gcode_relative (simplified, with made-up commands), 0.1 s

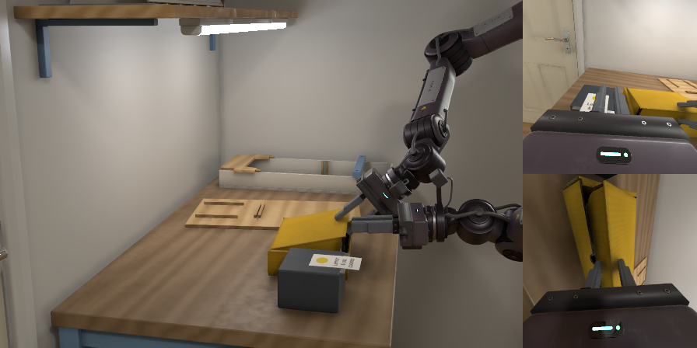R 541 -5 81, 75 3 -66, 65 3 76, 30. L 503 187 139, 100 5 -7, 5 -100 2, 13. Base. Camera 431 1343 509, 21 -95 -23, -98 -21 0

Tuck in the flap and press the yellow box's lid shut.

T1 G91 G1 X-0.2 Y-0.8 Z0.8 A0.0 B4.6 C0.0 S54.3
